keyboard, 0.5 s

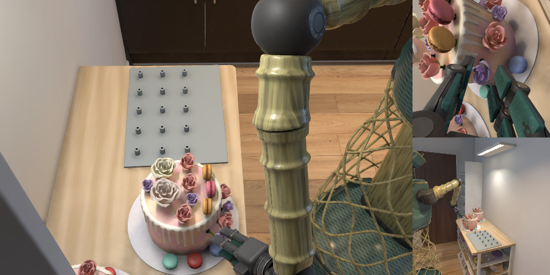R 46 1014 450, -52 59 61, 44 80 -40, 30. Camera 1169, 0 80 60, 100 0 0

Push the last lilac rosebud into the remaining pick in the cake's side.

> a4 f5 w5 x23
